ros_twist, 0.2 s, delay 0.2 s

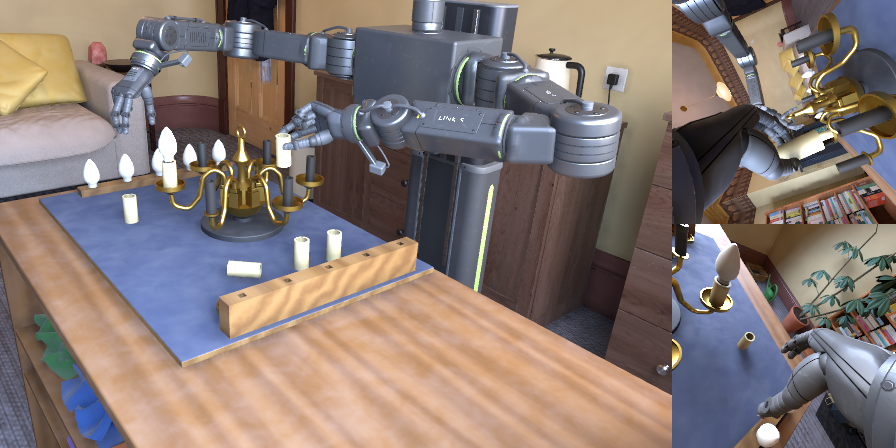R 526 -376 184, 0 0 -100, 94 34 0, 73, tips 13 -4 104, 20 82 105, 5 82 105, -9 34 56, -18 33 50. L 434 12 224, 80 -49 -35, 47 87 -15, 22, tips 13 -21 104, 20 -55 105, 6 -57 105, -9 -36 47, -18 -35 43. Base. Camera 1094 820 521, -64 -65 -40, -73 69 4

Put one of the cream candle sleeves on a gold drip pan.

right_twist: {linear: {x: 0.000, y: 0.000, z: 0.000}, angular: {x: 0.00, y: 0.00, z: 0.00}}
right_gripper: {position: 0.073}
right_thumb: {thumb_x: 0.000, thumb_y: 0.000, thumb_z: 0.000}
right_index: {index_x: 0.000, index_y: 0.000, index_z: 0.000}
right_middle: {middle_x: 0.000, middle_y: 0.000, middle_z: 0.000}
right_ring: {ring_x: 0.000, ring_y: 0.000, ring_z: 0.000}
right_little: {little_x: 0.000, little_y: 0.000, little_z: 0.000}
left_twist: {linear: {x: -0.002, y: 0.002, z: -0.011}, angular: {x: 0.02, y: -0.03, z: 0.00}}
left_gripper: {position: 0.007}
left_thumb: {thumb_x: 0.000, thumb_y: 0.000, thumb_z: 0.000}
left_index: {index_x: 0.000, index_y: 0.000, index_z: 0.000}
left_middle: {middle_x: 0.000, middle_y: 0.000, middle_z: 0.000}
left_ring: {ring_x: 0.000, ring_y: 0.000, ring_z: 0.000}
left_little: {little_x: 0.000, little_y: 0.000, little_z: 0.000}
cmd_vel: {linear: {x: 0.000, y: 0.000}, angular: {z: 0.00}}
